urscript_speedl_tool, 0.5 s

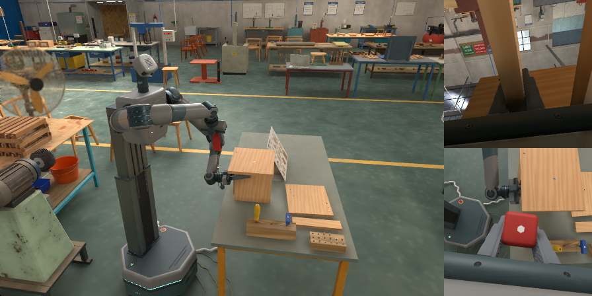R -28 697 1504, 16 87 47, 95 0 -32, 42. L 159 1022 1699, 97 -18 -16, 17 1 99, 18. Base. Camera 1220, -1 44 90, 100 1 0

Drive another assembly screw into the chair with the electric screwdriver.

speedl(in_tool([0.112, 0.001, 0.047, 0.00, 0.00, 0.00]), a=5) # right
rq_move(192) # right
speedl(in_tool([0.000, -0.001, 0.000, 0.00, 0.00, 0.00]), a=5) # left
rq_move(255) # left
set_base([0.000, 0.000, 0.000])
